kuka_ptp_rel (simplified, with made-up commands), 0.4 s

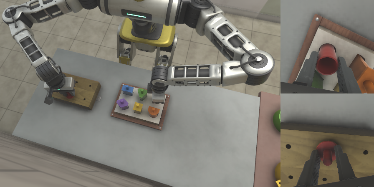R joints 77 61 -82 114 -97 89 -144, 401 -255 75, 0 0 -100, 28 -96 0, 26. L joints 104 43 -113 129 -90 73 4, 323 141 79, 0 0 -100, 98 18 0, 33. Torso joints 389. Base. Camera 635 169 895, -35 -12 -93, -25 97 -3

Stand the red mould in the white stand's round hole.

R: GRIP(8.3)
L: PTP_REL {A1 0.03, A2 0.01, A3 0.02, A4 -0.02, A5 0.06, A6 0.03, A7 -0.01}
L: GRIP(46.8)
